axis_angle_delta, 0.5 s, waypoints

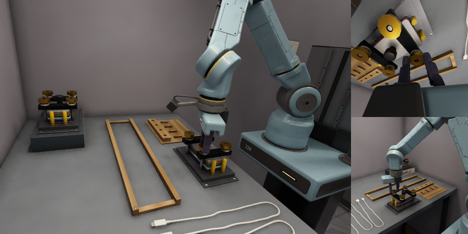R 488 77 88, -1 0 -100, 39 92 0, 27. Camera 769 461 318, -42 -84 -34, -91 41 11

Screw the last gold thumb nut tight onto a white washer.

position: -0.8 1.2 0.0; rotation: 0.00 0.00 -1.00 61.7; gripper: 1.8
